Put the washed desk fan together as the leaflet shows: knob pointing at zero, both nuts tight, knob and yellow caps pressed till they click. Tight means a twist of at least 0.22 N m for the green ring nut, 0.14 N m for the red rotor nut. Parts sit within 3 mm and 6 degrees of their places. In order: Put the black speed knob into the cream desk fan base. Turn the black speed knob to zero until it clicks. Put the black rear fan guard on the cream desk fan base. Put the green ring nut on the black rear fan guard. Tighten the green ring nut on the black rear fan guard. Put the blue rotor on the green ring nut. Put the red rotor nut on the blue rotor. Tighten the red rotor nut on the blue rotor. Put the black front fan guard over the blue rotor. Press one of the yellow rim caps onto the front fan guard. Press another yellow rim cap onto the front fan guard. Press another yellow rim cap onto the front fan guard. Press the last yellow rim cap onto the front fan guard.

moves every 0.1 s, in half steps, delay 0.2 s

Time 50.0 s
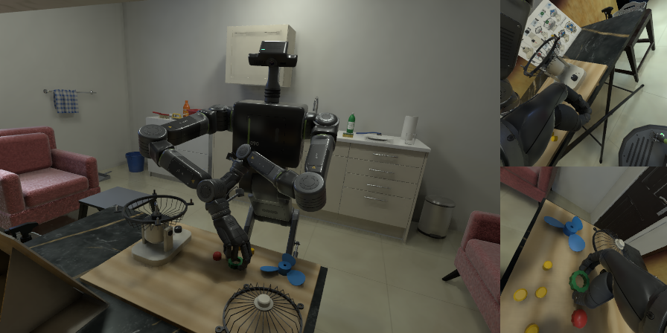C515 R496618417500600500570500429044t515517624i524575625m506575625r490540566l478539560e418544476 L478604481499600500581501559000t515458624i524450625m507449625r490458560l478460555e551568437

Rt501515497i500493499m500494498
R502494502r500500497l501500497
R502486502t501514498i500492499m500493499r500500497l501501497e500486496
R500470500i499492499r500500497
R498454502500498500500r500500497l500500498
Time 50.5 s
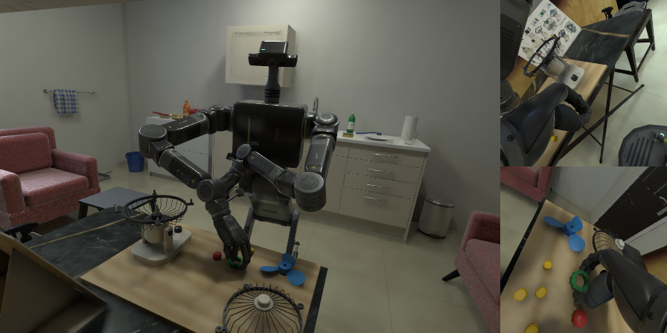C515 R496618418500600500570500429042t515519624i524575625m506575625r490540563l479539557e418544476 L478604481499600500581501559000t515458624i524450625m507449625r490458560l478460555e551568437

R486436505500494500500r500500497l500500498 L496488496
R472424506500486500500 L487472487
R452416507500478500500 L470468468
R437414512500470500500r500501498l500501499 L448480447
R425414515502464500500 L436504434e491478493
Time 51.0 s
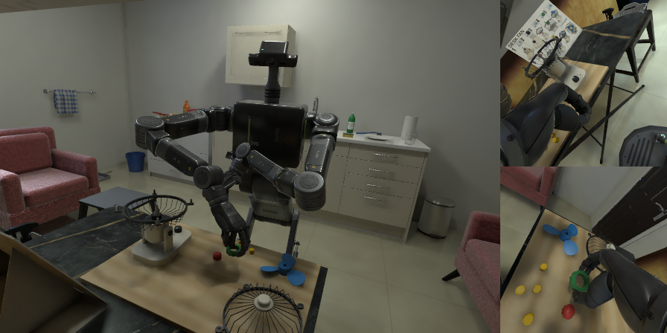C515 R493606418500600500573500432042t515518624i524575625m506575625r490540559l479540553e414535477 L477602480499600500581501559000t515458624i524450625m507449625r490458560l478460555e550567436

R421412515502460500500 L431524430e492486497
R419414515500460500500r500501499l500501499 L442528440e492492501
R419418515500460500500 L459516457
R419428515502460500500 L476502475
R419442515502460502500r499502499
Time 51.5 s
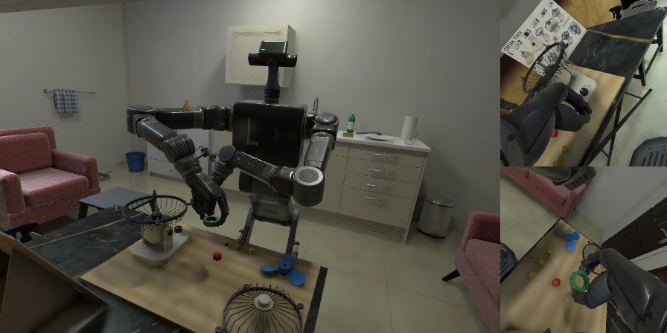C515 R474584421500600500590500457042t515518624i524575625m506575625r490541557l478541552e403526489 L461603464500600500581500559000t515458624i524450625m507449625r490458560l478460555e548562435

R419462515502460502500
R417480515502460500500e493500512
R417492515502462500500e496502504
R419498515500462502500e498502502
R427500515500466502500e500504500
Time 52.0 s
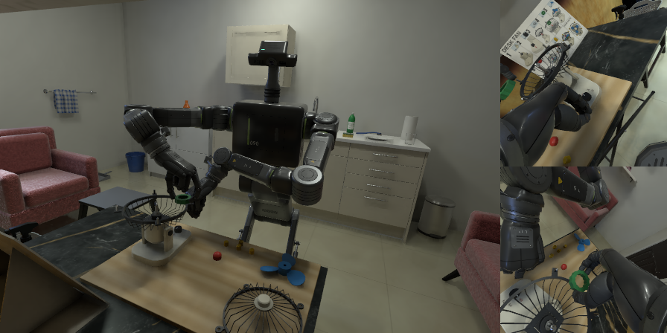C515 R453572425501600500600499491042t515518624i524575625m506575625r490543556l478541551e399525494 L458604461499600500581500559000t515458624i524450625m507449625r490458560l478460555e547562435

R441504512502470502500e504502496
R456518509502478502500
R476538506502486502500
R488548503
R498544502
